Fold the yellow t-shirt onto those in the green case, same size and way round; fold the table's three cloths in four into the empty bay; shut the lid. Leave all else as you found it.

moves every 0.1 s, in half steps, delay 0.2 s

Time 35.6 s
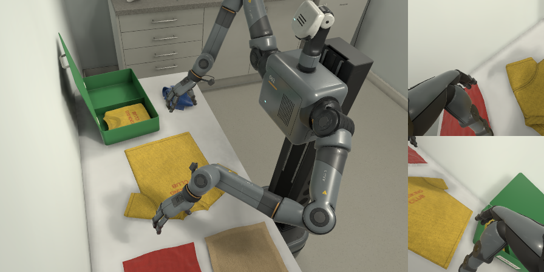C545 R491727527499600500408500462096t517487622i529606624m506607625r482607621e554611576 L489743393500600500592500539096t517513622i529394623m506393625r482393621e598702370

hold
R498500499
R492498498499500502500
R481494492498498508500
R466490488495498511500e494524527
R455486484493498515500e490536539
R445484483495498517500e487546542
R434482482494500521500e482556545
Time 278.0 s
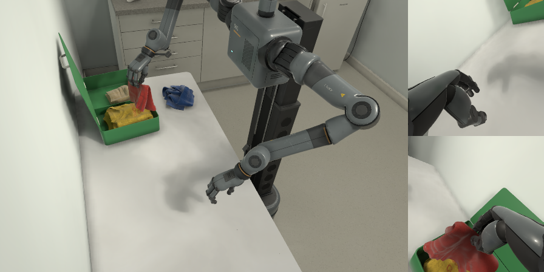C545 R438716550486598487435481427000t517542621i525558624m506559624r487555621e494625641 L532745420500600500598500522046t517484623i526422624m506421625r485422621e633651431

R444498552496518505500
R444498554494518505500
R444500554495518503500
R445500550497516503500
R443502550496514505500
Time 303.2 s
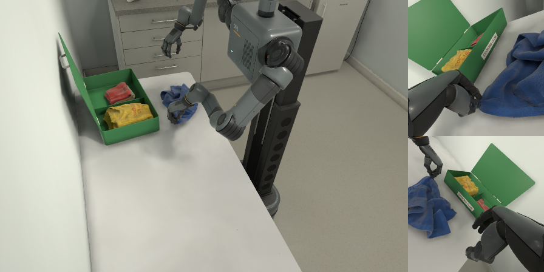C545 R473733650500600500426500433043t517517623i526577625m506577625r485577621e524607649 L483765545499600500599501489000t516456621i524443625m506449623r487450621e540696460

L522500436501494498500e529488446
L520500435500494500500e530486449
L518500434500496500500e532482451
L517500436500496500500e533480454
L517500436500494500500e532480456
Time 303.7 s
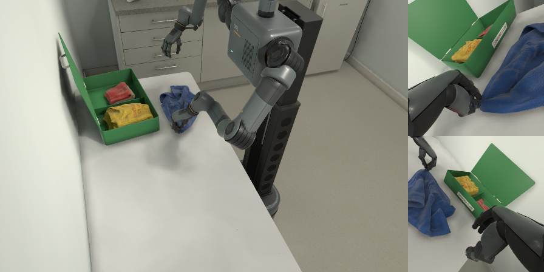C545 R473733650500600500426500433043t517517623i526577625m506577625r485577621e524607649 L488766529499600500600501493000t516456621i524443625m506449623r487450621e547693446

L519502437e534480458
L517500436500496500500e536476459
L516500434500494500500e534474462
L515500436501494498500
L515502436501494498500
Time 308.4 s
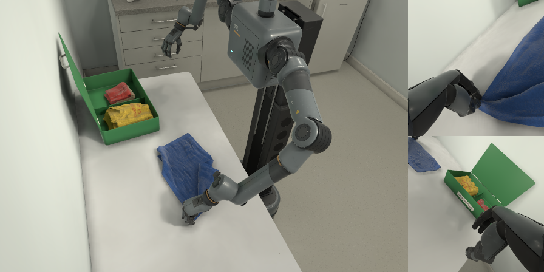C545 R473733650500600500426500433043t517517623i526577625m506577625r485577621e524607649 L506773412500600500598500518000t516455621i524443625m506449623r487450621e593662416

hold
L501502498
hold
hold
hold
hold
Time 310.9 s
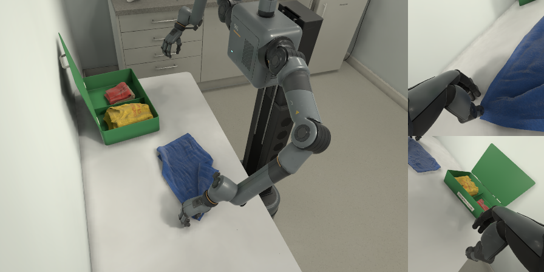C545 R473733650500600500426500433043t517517623i526577625m506577625r485577621e524607649 L506773412500600500598500518021t517472623i525435624m506435624r486434621e593663416

L501486502499498502500t500504500m500496500
L500482500499496502500t500505500i500495500m500495500r500496500
L504484501
L507482512499494502500t500504500i500497500m500497500r500497500e504476495
L513478527499490504500
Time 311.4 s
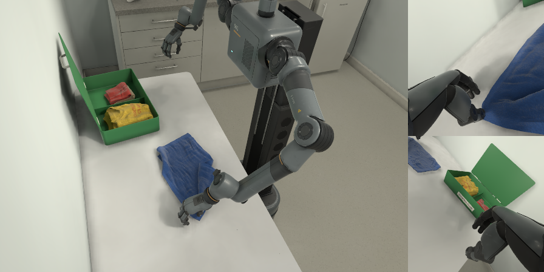C545 R473733650500600500426500433043t517517623i526577625m506577625r485577621e524607649 L506769412498600500598502521035t517479623i526427624m506427624r485427621e594661416

L520476544499488504500t500503500i500498500m500498500r500497500
L531476564499488504500r500498500
L536478580498486506500i500498500m500498500
L538480587498486506500
L534486586499488504500
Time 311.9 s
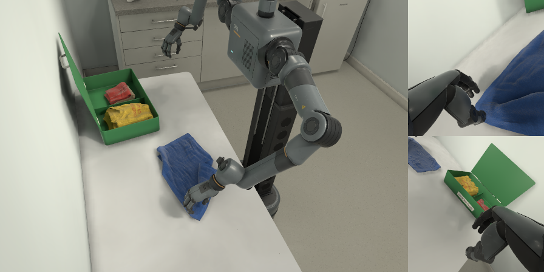C545 R473733650500600500426500433043t517517623i526577625m506577625r485577621e524607649 L511764423495600498595506531042t516483623i526424624m506424624r485424621e598655415

L530494580499488504500
L527502575499488504500
L524508572499488504500e500538508
L522514572499488504500e495548511
L520518573499488504500
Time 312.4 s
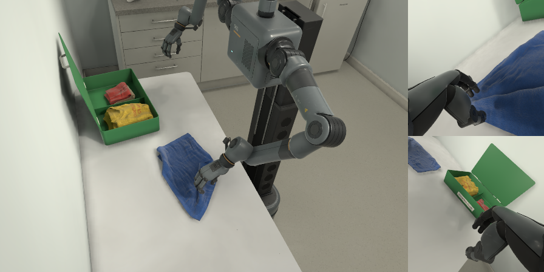C545 R473733650500600500426500433043t517517623i526577625m506577625r485577621e524607649 L520761445490599496590511542043t516483623i526423624m506423624r485423621e602657417

L518522570499488502500
L516522563498488501500
L514522550498492501500
L510518536499494502500
L504512522
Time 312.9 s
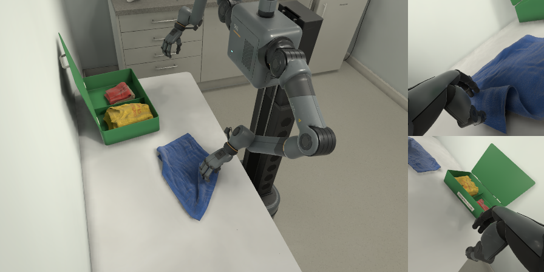C545 R473733650500600500426500433043t517517623i526577625m506577625r485577621e524607649 L524766463488599493585514552043t516483623i526423624m506423624r485423621e602673421

L501504509
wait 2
L500500500
L500500500500502500500
L502500501501504498500
L504502499501510498500
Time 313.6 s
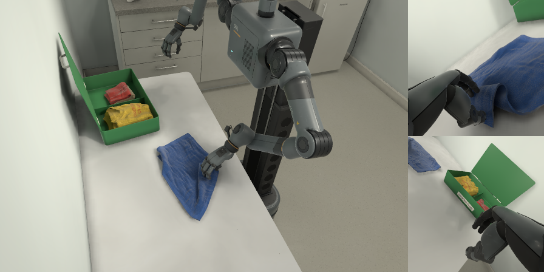C545 R473733650500600500426500433043t517517623i526577625m506577625r485577621e524607649 L525768467488599493583514553043t516483623i526423624m506423624r485423621e602678424

L509502499501516496500
L511502499499520496500
L511500499499522496500
L513500500502524494500e496468486
L513502500502526494500e494468486
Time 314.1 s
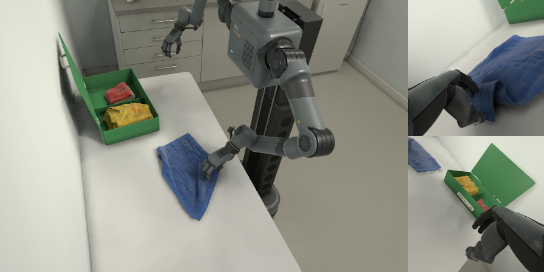C545 R473733650500600500426500433043t517517623i526577625m506577625r485577621e524607649 L527769467490599494589512544043t516483623i526423624m506423624r485423621e602675423

L511502499502526494500
L511502499502526494500
L513502500502526494500
L513502500502526494500
L513502498502524494500
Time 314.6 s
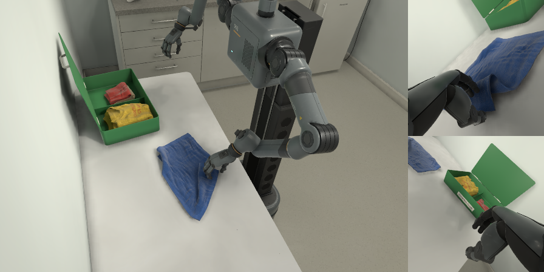C545 R473733650500600500426500433043t517517623i526577625m506577625r485577621e524607649 L530769467494600497597507522043t516483623i526423624m506423624r485423621e602667419

L513502498500524494500
L513502500500524494500
L511500499502526494500
L511502499502526494500
L511502499502524494500
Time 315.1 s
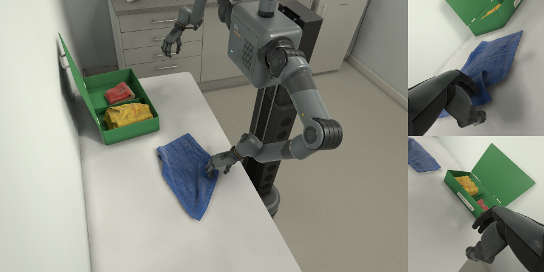C545 R473733650500600500426500433043t517517623i526577625m506577625r485577621e524607649 L534770467499600498600501499043t516483623i526423624m506423624r485423621e602662418

L511502499502524494500
L510500501501522496500
L508500500501516496500
L506502500501512496500
L504506499501508498500
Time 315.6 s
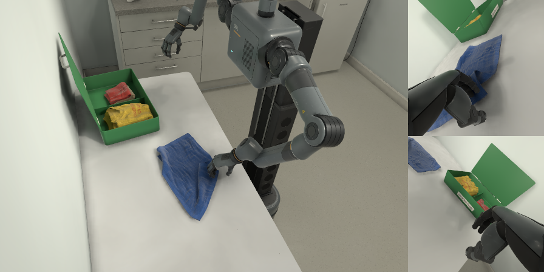C545 R473733650500600500426500433043t517517623i526577625m506577625r485577621e524607649 L537770467503600499597497476043t516483623i526423624m506423624r485423621e601658417

L502512499
L500514500
L499514502
L500512500e492508500
L500508500
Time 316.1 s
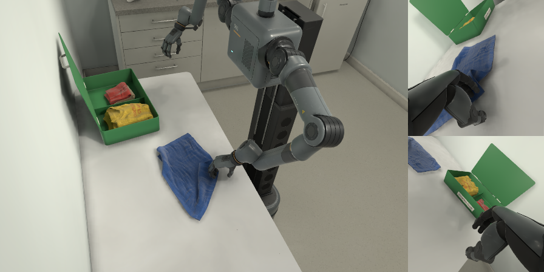C545 R473733650500600500426500433043t517517623i526577625m506577625r485577621e524607649 L538772467504600499595495470043t516483623i526423624m506423624r485423621e601658417

L500504500
Li500500501m500500501
hold
L501504498i500499501m500499501
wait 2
Li500498500e509508505
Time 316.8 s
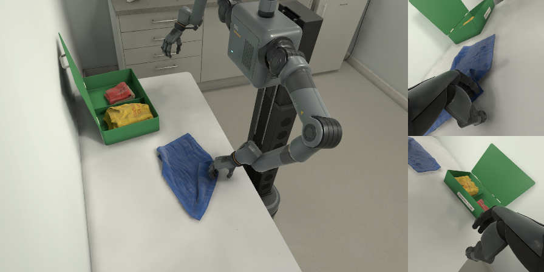C545 R473733650500600500426500433043t517517623i526577625m506577625r485577621e524607649 L538774467504600499595496470042t516483623i526424625m506424624r485423621e600660417

Le517510507
L504504499i500497500m500498501
L509504497499502498500e515504505
L514506494499506498500
L524506491501508498500m500499500
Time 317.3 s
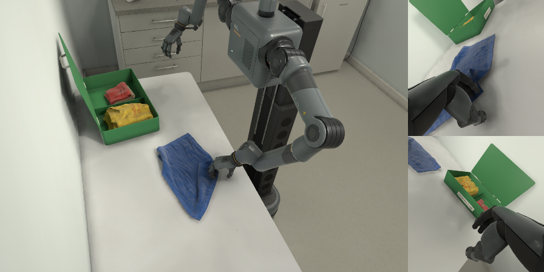C545 R473733650500600500426500433043t517517623i526577625m506577625r485577621e524607649 L538774467504600499595496470043t516483623i526423625m506423625r485423621e602660418

L531506487500510500500
L536506484500512500500i500501500
L537506482501514498500i500502500m500501500
L539506481501516498500
L540506479499516498500i500502500
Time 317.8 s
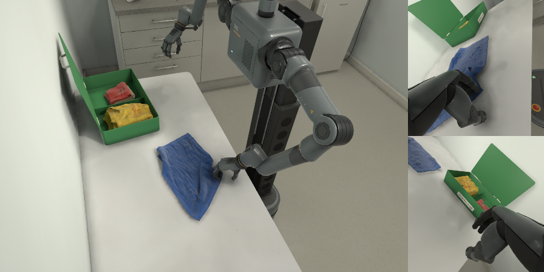C545 R473733650500600500426500433043t517517623i526577625m506577625r485577621e524607649 L544774464503600498592497461045t516483623i526421625m506422625r485423621e609659419

L543506476499514498500i500502500
L539506474499514498500m500501500
L540506472499514498500i500502500
L536506471499514498500i500502500m500502501
L536506471501514498500i500502500
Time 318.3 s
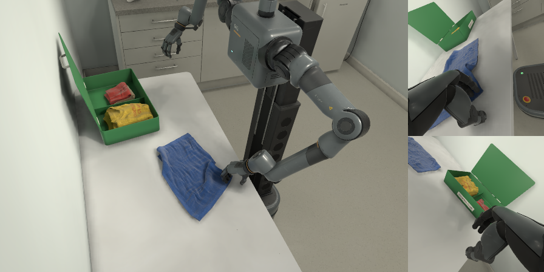C545 R473733650500600500426500433043t517517623i526577625m506577625r485577621e524607649 L553774459503600498586496449044t516483623i526422625m506422624r485423621e627662429

L535506473500514500500i500502500
L534506471498514499500i500502500
L532506470499516498500
L531506468499516498500
L528506469499514498500
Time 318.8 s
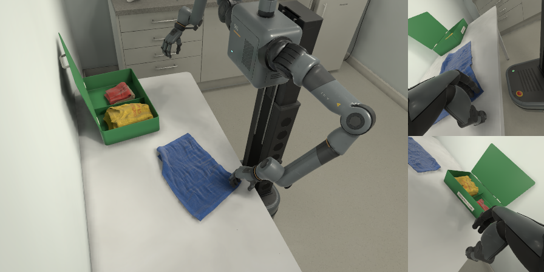C545 R473733650500600500426500433043t517517623i526577625m506577625r485577621e524607649 L561774452502600497579496438043t516483623i526424625m506424625r485423621e635661435

L527506473499512498500m500499500
L524506476499510498500
L518506481498508499500i500500499
L513506485
L507506492499502498500m500501500
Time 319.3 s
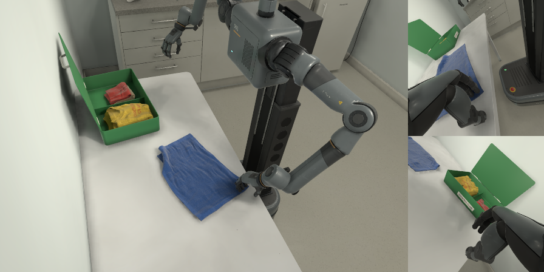C545 R473733650500600500426500433043t517517623i526577625m506577625r485577621e524607649 L567774446503600497571496430043t516483623i526424625m506422625r485423621e637660436

Li500500501
hold
Li500499501
Re492498498
Re485496493 Lm500501500
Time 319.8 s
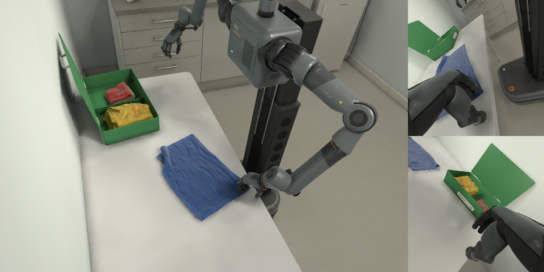C545 R473733650500600500426500433043t517517623i526577625m506577625r485577621e524607649 L568774444503600497570496429043t516483623i526424625m506423624r485423621e637660436

Re480494490
Re479494487
Re479494487
Re479496487 Lm500501501
Re477496487 Li500498500
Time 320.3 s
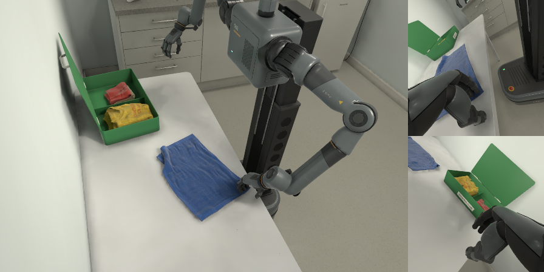C545 R473733650500600500426500433043t517517623i526577625m506577625r485577621e520606647 L568774444503600497570496429043t516483623i526424625m506423624r485423621e637660436

Re474496484
Re476498484
R500500500e476498484
Re474498482
R499500498500498500500e476500482 L502504499m500501500
